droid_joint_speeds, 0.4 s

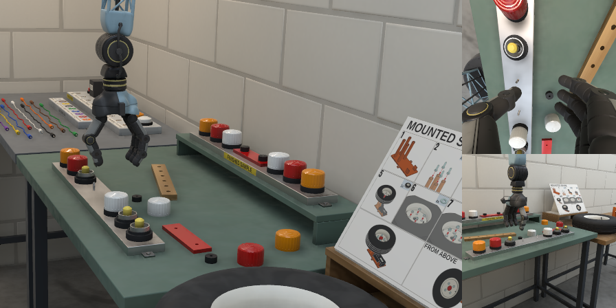R joints -12 71 2 113 31 -6 -3, 551 116 956, 2 -1 -100, 96 -27 3, 70, tips 0 -47 175, 30 45 178, 0 47 178, -30 45 178. Torso joints 934. Camera -479 -1518 1448, 64 73 -24, 76 -65 5

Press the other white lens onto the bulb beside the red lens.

[0.43, 0.00, -0.04, 0.00, -0.28, 0.05, -0.19, 0.55, 0.000, 0.000, 0.000, 0.000, 0.000, 0.000, 0.000, 0.000, 0.000, 0.000, 0.000, 0.000, 0.000]
